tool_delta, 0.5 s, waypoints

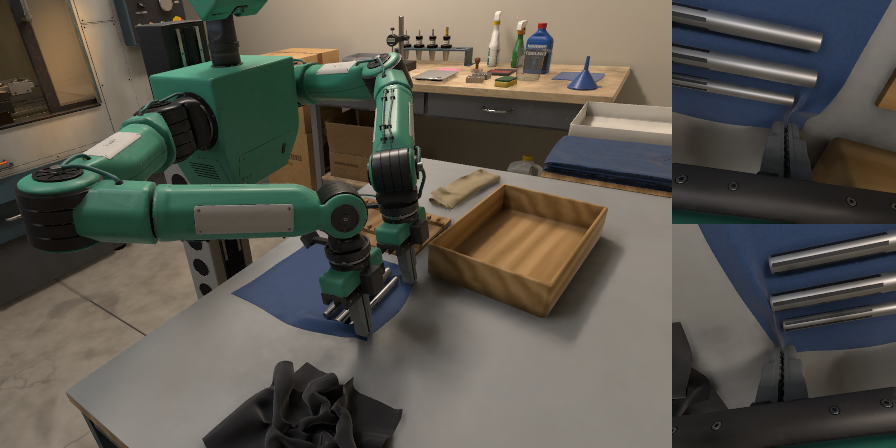R 15 489 547, 13 99 -9, 58 0 82, 2. L 109 486 677, 14 99 -10, 57 0 82, 3. Base. Camera 514, -3 48 88, 100 6 0

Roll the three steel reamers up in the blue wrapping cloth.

R518501478500469500499 L518500478500470500501 B500500500
